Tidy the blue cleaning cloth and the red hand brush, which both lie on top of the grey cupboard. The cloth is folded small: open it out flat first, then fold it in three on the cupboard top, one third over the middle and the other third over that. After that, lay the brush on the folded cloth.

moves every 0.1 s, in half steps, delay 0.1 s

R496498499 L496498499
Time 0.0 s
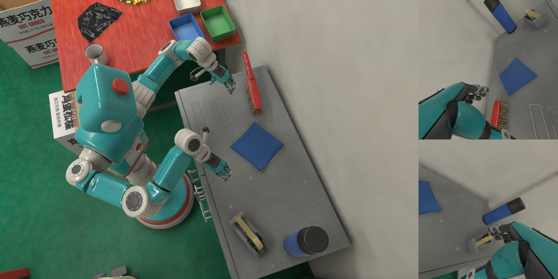C567 R498718318500600500589500454063t510492581i514569582m503570583r492570580l481569568e447698288 L501721391500600500411500546063t510508581i514431582m503430583r492430580l481431568e456721427

R496500501
R496502507506496500500
R496506517514492501500
R493510529524486504500e500504498
R489512543534480504500e501508496
R486510554546476505500e501514494
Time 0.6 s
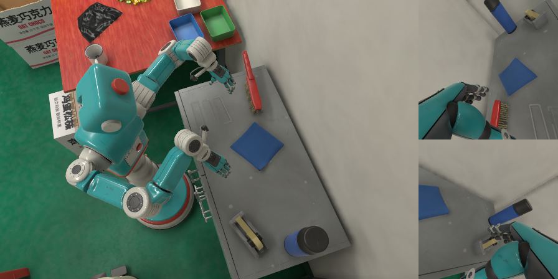C567 R498720322498600510591506460063t510492581i514569582m503570583r492570580l481569568e447699287 L501721391500600500411500546063t510508581i514431582m503430583r492430580l481431568e456721426

R481504567556474508500e501518494
R475494576567474511500e498514491
R467480580578476511500e499522489
R463460581589480514500e499526487
R461438575598484519500e494526484
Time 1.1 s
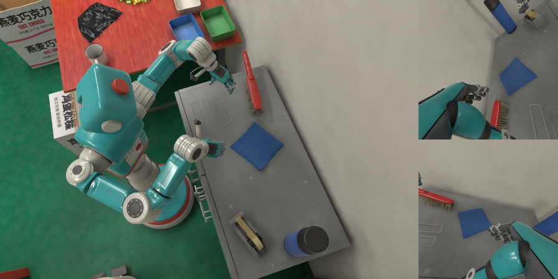C567 R492719341483580558596527491063t510492581i514569582m503570583r492570580l481569568e446704284 L501721391500600500411500546063t510508581i514431582m503430583r492430580l481431568e456721426

R465416557608490523500e495528486
R473398534613498526500e492532483
R488386505619506534500e493530486
R507384473621516543500e491534485
R530396437621526553500e491538487
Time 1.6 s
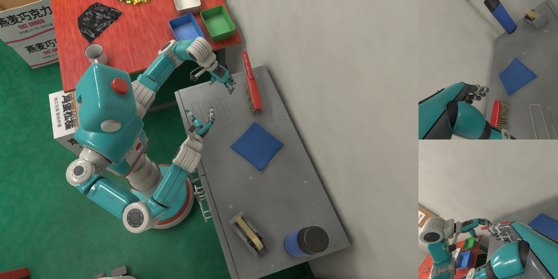C567 R485694355471491595588536531063t510492581i514569582m503570583r492570580l481569568e444710280 L501721391500600500411500546063t510508581i514431582m503430583r492430580l481431568e456721427

R550422407616532562500e485538484
R564462384611538573500e485536486
R573506374605542584500e484536488
R571554374594546592500e484536490
R558590391584542600500e487532493
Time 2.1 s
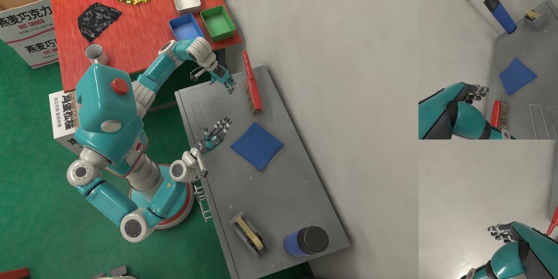C567 R501677329530412537576545547063t510492581i514569582m503570583r492570580l481569568e440719276 L501721391500600500411500546063t510508581i514431582m503430583r492430580l481431568e456721427

R538596429578526598500e499520504
R521588448585516596500e504510507
R510592428597522599500e498504500
R490606409604532603500e485504486
R463608410605540601500e480504481
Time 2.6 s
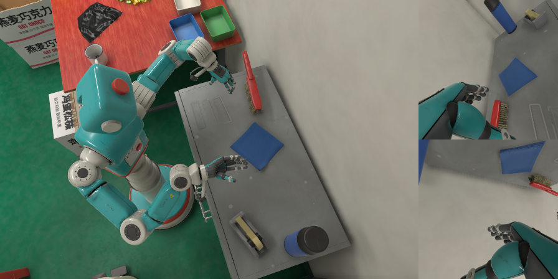C567 R513702305591474468542553574063t510492581i514569582m503570583r492570580l481569568e438724275 L501721391500600500411500546063t510508581i514431582m503430583r492430580l481431568e456721426

R441600430600542593500e476506480
R430582449590540585500e476504480
R424562466579536578500e476504482
R423544479569532571500e479502484
R427528486559528562500e481502487
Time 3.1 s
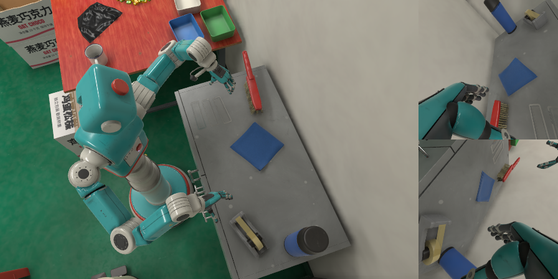C567 R500728288559570460543515589063t510492581i514569582m503570583r492570580l481569568e431726269 L501721391500600500411500546063t510508581i514431582m503430583r492430580l481431568e456721426

R436516490548522553500e484498488
R446506493537518542500e488498491
R456500495527512534500
R466500496521508524500
R480500499513504514500
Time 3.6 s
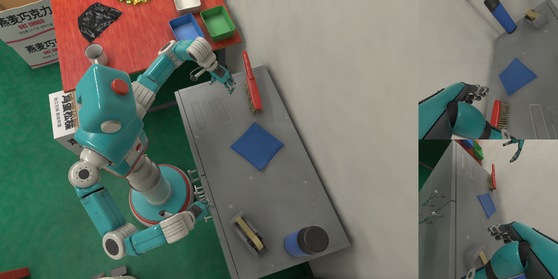C567 R482734286507600494559501581063t510492581i514569582m503570583r492570580l481569568e426726266 L501721391500600500411500546063t510508581i514431582m503430583r492430580l481431568e456721427

R490500499504502507500
hold
hold
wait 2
R496498499
R494498499
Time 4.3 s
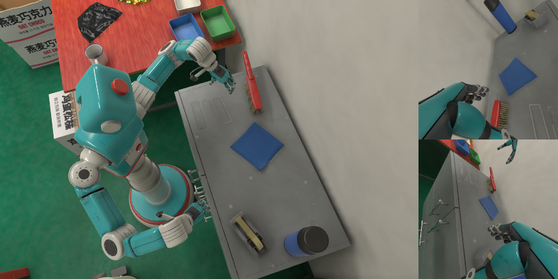C567 R479734286499600500560500580063t510492581i514569582m503570583r492570580l481569568e426726265 L501721391500600500411500546063t510508581i514431582m503430583r492430580l481431568e456721427

hold
hold
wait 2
L500502500498500500500
L504506501496498501500
L509512504491496504500e503508497
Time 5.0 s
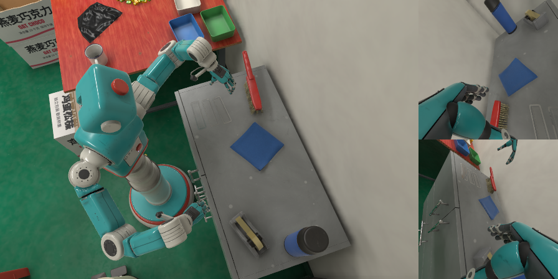C567 R479734286500600500560500580063t510492581i514569582m503570583r492570580l481569568e426726265 L501722391500600499411500546063t510508581i514431582m503430583r492430580l481431568e456721427

L516518504488494507500e508516492
L522524503485494509500e511520490
L525532500481494510500e509528488
L528542495479494511500e513532483
L534548486478496513500e518532478
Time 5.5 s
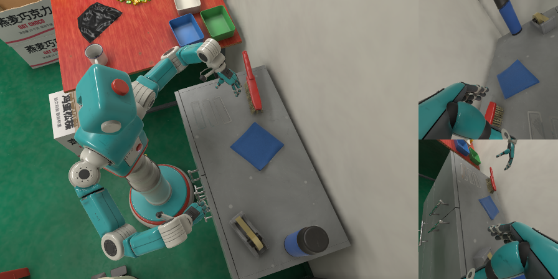C567 R479734286500600500560500580063t510492581i514569582m503570583r492570580l481569568e426726265 L507729391492599485409499541063t510508581i514431582m503430583r492430580l481431568e458726425

L538556472480500514500e526532471
L539560458482502514500e532532465
L538560446484506515500e535528457
L536558431486510513500e542524449
L533552418491514510500
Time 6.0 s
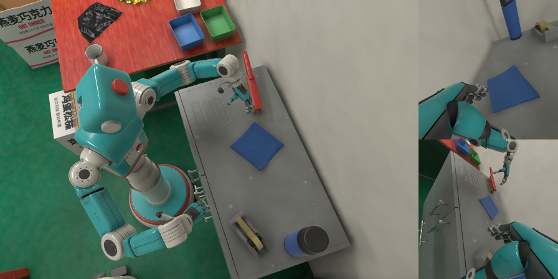C567 R479734286500600500560500580063t510492581i514569582m503570583r492570580l481569568e426726265 L518744381479593469410494543063t510508581i514431582m503430583r492430580l481431568e464735416

L532546407498516508500
L526538404505520503500e550498434
L522528404511522499500e547486436
L521518410516520494500e545478437
L519508418519520490500e541472436
